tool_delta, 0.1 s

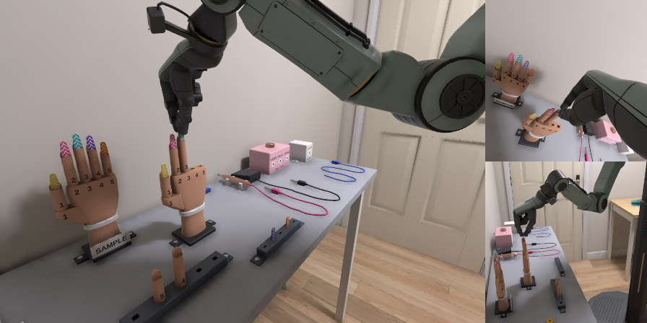R -126 85 492, -8 99 11, -61 -13 78, 0, tips 20 48 148, 23 64 150, 8 54 76, -13 51 67. Base. Camera 349, 0 32 95, 100 2 0

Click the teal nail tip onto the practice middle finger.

R500498505t502512496i501489495m500499501r500499501
